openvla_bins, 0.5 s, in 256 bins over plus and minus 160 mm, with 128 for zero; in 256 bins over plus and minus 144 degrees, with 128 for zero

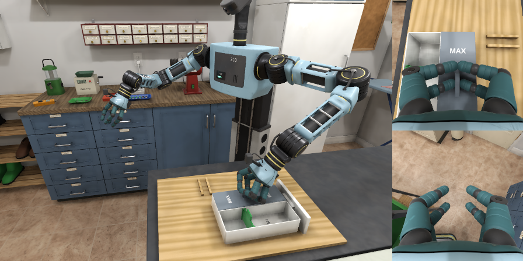R -403 -44 1042, -50 87 -1, -63 -35 69, 30, tips 19 -23 131, 19 23 131, -19 24 131, -19 -23 131. L 140 202 706, -62 75 23, -19 -43 88, 0, tips 19 7 108, 19 -7 108, -19 -10 109, -19 10 109. Base. Camera 571, 0 -89 -45

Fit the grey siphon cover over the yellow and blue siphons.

128 128 128 128 128 128 68 128 128 128 128 128 128 128 128 128 128 128 128 128 127 127 128 128 128 99 128 148 133 128 109 133 128 109 134 128 148 134 128 128 128
